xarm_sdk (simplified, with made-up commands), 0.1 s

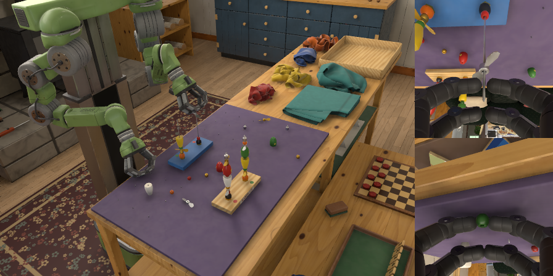R 342 -193 824, 61 -16 -78, 25 97 0, 10, tips 19 -14 130, 18 12 130, -18 7 130, -18 -7 130. L 422 61 998, 63 -4 -78, 7 100 0, 5, tips 19 10 131, 18 -10 131, -18 -10 131, -18 10 130. Base. Camera 1180 -847 1679, -52 64 -57, 81 59 -7
right.set_servo_cartesian([341.6, -192.9, 824.3, -179.7, 38.8, 165.6])
right.set_gripper_position(70)
right.move_thumb(18.7, -14.2, 130.3)
right.move_index(18.4, 12.1, 130.3)
right.move_middle(-18.4, 6.9, 130.2)
right.move_ring(-18.4, -6.9, 130.2)
left.set_servo_cartesian([422.4, 61.5, 998.1, 179.9, 39.1, 176.1])
left.set_gripper_position(30)
left.move_thumb(18.5, 10.3, 130.6)
left.move_index(18.4, -10.3, 130.7)
left.move_middle(-18.4, -9.5, 130.5)
left.move_ring(-18.4, 9.7, 130.5)
base.move(0.0, 0.0, 0.0)

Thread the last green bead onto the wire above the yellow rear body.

right.set_servo_cartesian([343.3, -191.4, 842.4, -179.7, 38.9, 165.6])
right.set_gripper_position(47)
right.move_thumb(18.7, -13.6, 130.3)
right.move_index(18.4, 10.1, 129.7)
right.move_middle(-18.4, 5.4, 129.5)
right.move_ring(-18.4, -5.5, 129.4)
left.set_servo_cartesian([411.7, 62.3, 1012.3, 179.9, 39.1, 176.1])
left.set_gripper_position(140)
left.move_thumb(18.5, 19.3, 130.6)
left.move_index(18.4, -19.3, 130.7)
left.move_middle(-18.4, -19.5, 130.5)
left.move_ring(-18.4, 19.7, 130.5)
base.move(0.1, -0.1, 0.0)
